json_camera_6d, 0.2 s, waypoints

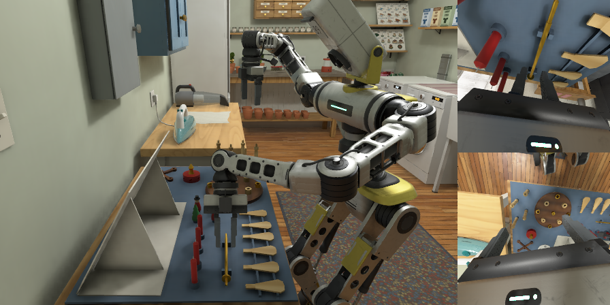R 82 -201 1178, 0 94 35, 34 33 -88, 110. L -8 230 805, 1 99 -16, 100 -1 1, 28. Base. Camera 562, 0 -94 -35
{"right": {"position": [0.082, -0.201, 1.178], "rotation": [0.940, -0.124, 0.318, 0.341, 0.331, -0.880], "gripper": 0.110}, "left": {"position": [-0.008, 0.230, 0.805], "rotation": [-0.004, 0.162, 0.987, 1.000, -0.006, 0.005], "gripper": 0.028}, "base": [0.000, 0.000, 0.000]}

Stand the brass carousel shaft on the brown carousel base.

{"right": {"position": [0.082, -0.201, 1.178], "rotation": [0.940, -0.124, 0.318, 0.341, 0.331, -0.880], "gripper": 0.110}, "left": {"position": [-0.007, 0.253, 0.812], "rotation": [-0.004, 0.162, 0.987, 1.000, -0.007, 0.005], "gripper": 0.028}, "base": [0.000, 0.000, 0.000]}
